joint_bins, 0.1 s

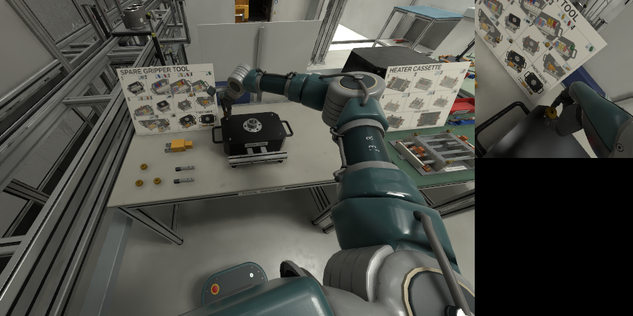R joints 94 36 -104 71 78 -47 33, 724 -154 975, 0 1 -100, 98 18 0, 11, tips 15 28 124, 15 64 125, 6 45 62, -10 43 56, -22 42 51. Torso joints 708. Base. Head -17 52. Camera 127 -26 1422, 59 -18 -79, -29 -96 0

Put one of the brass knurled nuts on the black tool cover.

128 128 128 128 128 128 128 0 128 128 128 128 128 128 128 128 128 128 128 128 128 128 128 128 128 128 128 128 128
